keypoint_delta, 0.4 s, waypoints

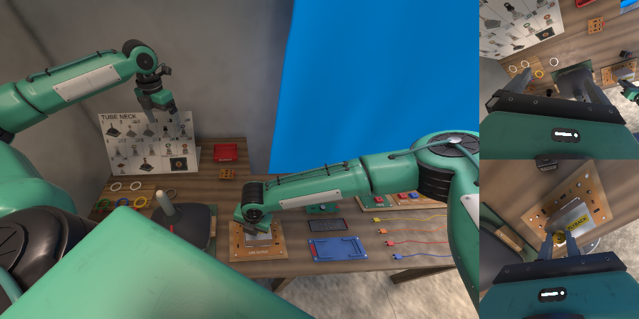R 40 627 249, 0 100 0, 93 0 -36, 25. L -261 374 521, 0 100 0, 89 0 -46, 110. Base. Camera 725, 0 73 68, 100 0 0

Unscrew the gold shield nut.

R501500499525500473474500528 L500499500501501500501501500 B500500500
